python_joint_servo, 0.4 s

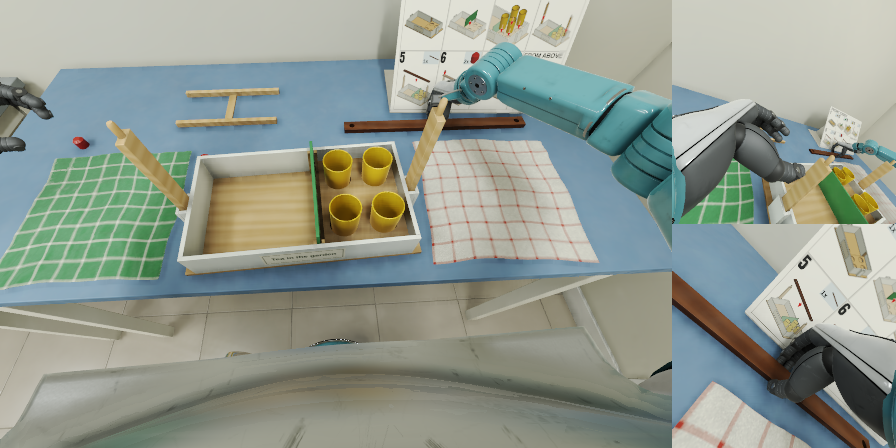R joints 80 38 -84 63 58 -46 38, 678 -302 15, 0 0 -100, 100 -3 0, 25, tips 15 26 124, 21 66 125, 4 66 125. L joints 68 99 -73 103 -4 44 163, 442 364 261, 3 -95 -31, -100 -3 -1, 50, tips 15 -14 125, 21 -79 126, 4 -79 126. Torso joints 275. Base. Camera 145 -5 491, 47 -4 -88, -8 -100 0
right.servo_j([1.394, 0.668, -1.474, 1.101, 1.004, -0.804, 0.659])
right.gripper.move(0.025)
right.move_thumb(0.015, 0.026, 0.124)
right.move_index(0.021, 0.066, 0.125)
right.move_middle(0.004, 0.066, 0.125)
left.servo_j([1.191, 1.734, -1.272, 1.801, -0.077, 0.772, 2.843])
left.gripper.move(0.050)
left.move_thumb(0.015, -0.014, 0.125)
left.move_index(0.021, -0.079, 0.126)
left.move_middle(0.004, -0.079, 0.126)
torso.move(0.275)
base.move(0.000, 0.000, 0.000)

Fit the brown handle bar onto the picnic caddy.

right.servo_j([1.423, 0.695, -1.461, 1.157, 1.008, -0.854, 0.667])
right.gripper.move(0.010)
right.move_thumb(0.016, 0.044, 0.119)
right.move_index(0.020, 0.053, 0.121)
right.move_middle(0.005, 0.061, 0.122)
